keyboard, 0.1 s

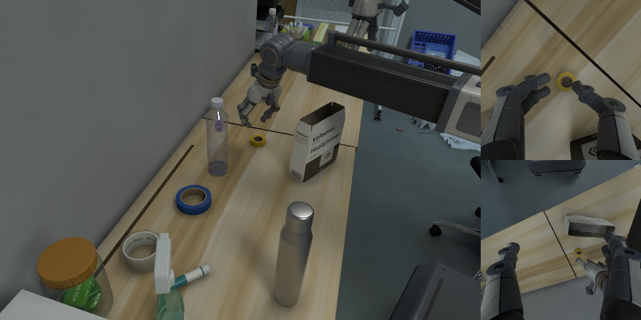R 292 324 867, 0 100 0, -62 0 -78, 126, tips 0 -75 146, 12 74 147, -12 74 147. L 58 541 917, -15 94 31, 93 3 36, 33, tips 0 26 146, 12 -24 146, -12 -24 146. Camera 628, 2 60 80, 100 -3 0

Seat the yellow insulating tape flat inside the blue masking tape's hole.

L> f5 x9 thumb 0 -3 0 index 0 3 0 middle 0 3 0
